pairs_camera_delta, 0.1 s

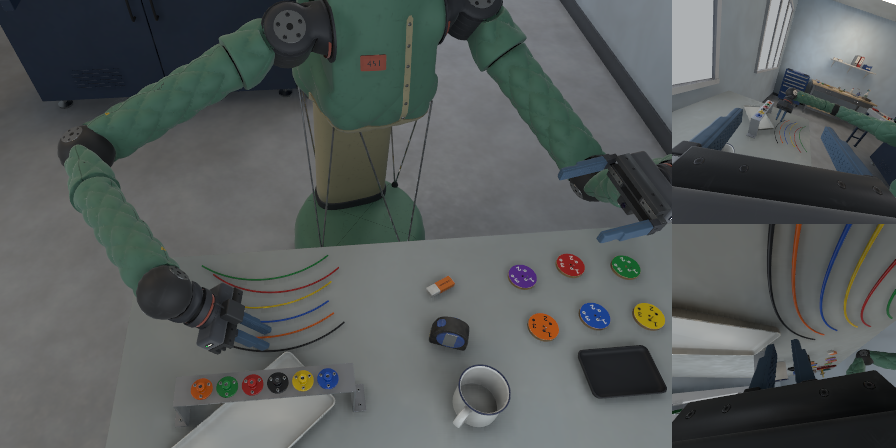R -137 211 955, 69 47 54, 4 -78 63, 21. L 379 -32 775, -97 23 -9, -24 -81 54, 110. Camera 942, 0 -62 -78

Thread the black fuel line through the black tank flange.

R: position x=-2 y=+0 z=+2 rotation rx=+0.4 ry=-0.4 rz=-0.9 | L: position x=+0 y=+0 z=+0 rotation rx=+0.0 ry=+0.0 rz=+0.0
